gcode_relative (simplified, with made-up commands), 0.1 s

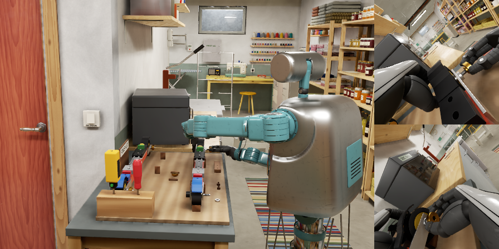R 590 -138 946, 81 58 0, 57 -80 -17, 20, tips 16 28 124, 24 61 125, 6 64 125. L 661 -82 950, 20 -28 -94, -54 77 -34, 6, tips 15 -33 124, 16 -63 125, 6 -45 63. Base. Camera -526 1469 1495, 61 -76 -21, -78 -63 1

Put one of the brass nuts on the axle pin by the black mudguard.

T1 G91 G1 X0.0 Y0.0 Z0.0 A0.0 B0.0 C0.0 S5.1
T2 G91 G1 X0.0 Y0.0 Z0.0 A0.0 B0.0 C0.0 S0.0
